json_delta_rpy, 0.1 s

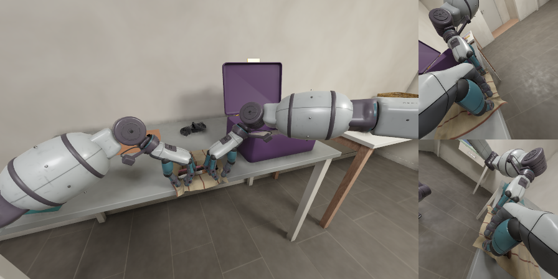R 706 -191 823, 0 6 -100, -2 100 6, 12, tips 21 42 153, 30 74 154, 6 74 154. L 705 -45 823, 0 -8 -100, -2 100 -8, 10, tips 21 -43 153, 30 -73 155, 6 -73 154. Base. Head -16 28. Camera 277 -25 1215, 85 -24 -47, -28 -96 0

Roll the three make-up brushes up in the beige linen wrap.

{"right": {"position": {"x": -0.1, "y": -1.3, "z": 0.1}, "grip": 0.14}, "left": {"position": {"x": 0.1, "y": 0.4, "z": 0.0}, "grip": 0.11, "thumb": {"thumb_x": 0.0, "thumb_y": 1.7, "thumb_z": -0.1}, "index": {"index_x": 0.0, "index_y": -1.2, "index_z": 0.0}, "middle": {"middle_x": 0.0, "middle_y": -1.3, "middle_z": 0.0}}}
